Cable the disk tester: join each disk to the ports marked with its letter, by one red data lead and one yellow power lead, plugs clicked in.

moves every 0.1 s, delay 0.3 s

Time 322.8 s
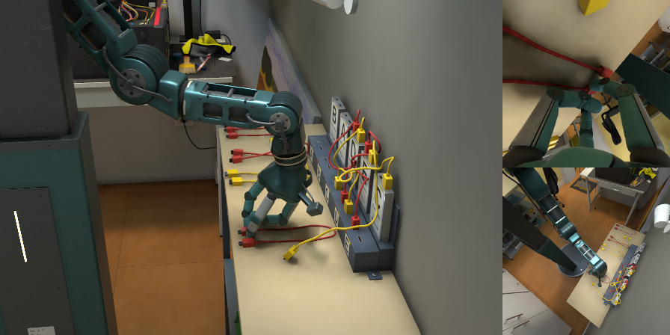C528 R499665501452587492413451489012t500515620i512507650m488507650e449592516

R499481500499500493500
R498473500499500488500
R497467500499500484500
R497463500499500482500
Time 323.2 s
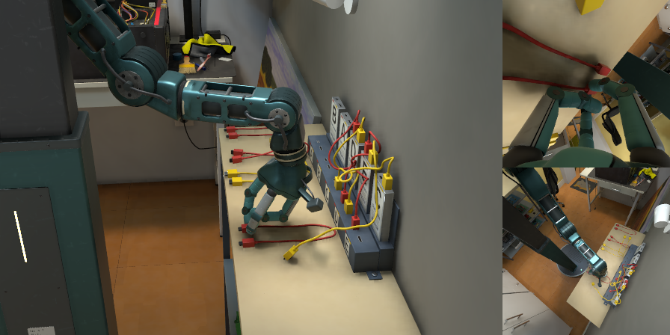C528 R500662501454588492412453489012t500515619i512507650m488507650e448592516

R497462500498500481500
R498463500498500481500
R498463501498500481500
R498463501499500481500
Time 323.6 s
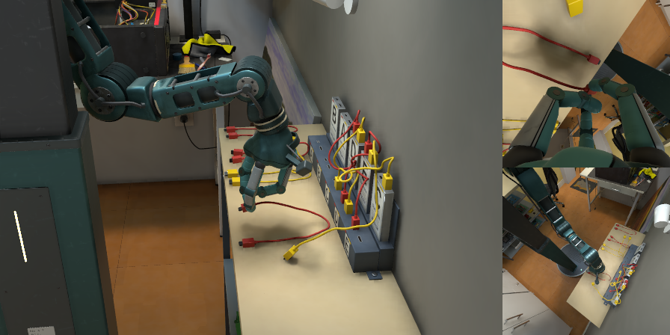C528 R499648501476597490404475490012t500515620i512507650m488507650e434601518

R498463501499500481500
R498464500498500481500
R498465500498500481500
R499465500498499481500
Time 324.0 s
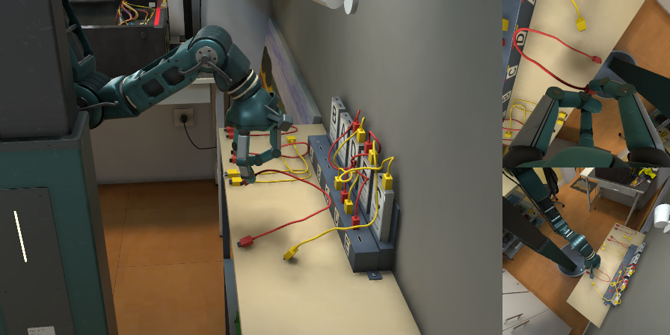C528 R499632501504599487401503490012t500515619i512507650m488507650e423605520

R500465501498499481500
R501465501498499482500
R501465500501501483500
R503466500504502483500
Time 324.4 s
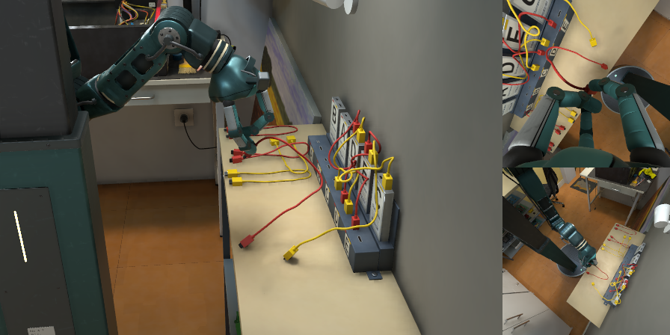C528 R499617501532593484405530489012t500515620i512507650m488507650e414608522

R504467500506502483500
R506467500506502482500
R505469500505503481500
R504472501505503481500
